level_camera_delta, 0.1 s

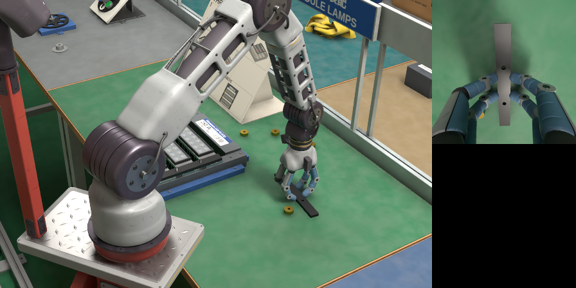R 217 1113 1421, -1 100 0, 91 1 41, 19, tips 19 -18 146, 18 18 146, -18 17 146, -18 -18 146. Base. Camera 1128, 0 56 83, 100 0 0

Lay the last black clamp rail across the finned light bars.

R500503499500500500485t500511496i500485495m500484495r500516494 B500500500
